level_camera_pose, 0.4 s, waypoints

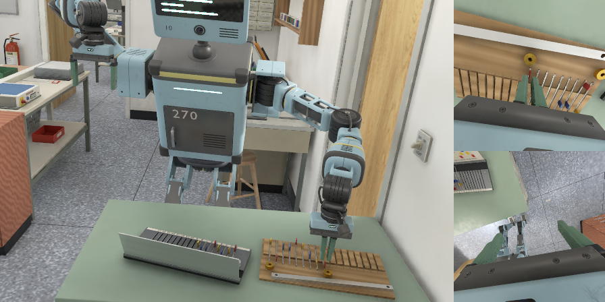R -387 307 1322, 0 100 0, -99 0 10, 110. L 334 681 1036, 1 100 -1, -99 1 13, 8. Base. Camera 1477, 3 35 94, 100 -8 0
R403577580500600500401500510110 L584670509501600499401501513008 B500500500

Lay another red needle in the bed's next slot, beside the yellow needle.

L584676508501600500401501513009
